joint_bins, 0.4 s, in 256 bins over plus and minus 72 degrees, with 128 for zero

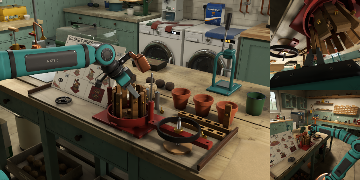R joints -5 -21 114 -11 51 18, 570 11 163, 59 -10 -80, 15 99 -1, 11. Camera 15 -969 660, 45 80 -39, 87 -49 0

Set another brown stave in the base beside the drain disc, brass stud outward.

128 128 129 128 127 129 0
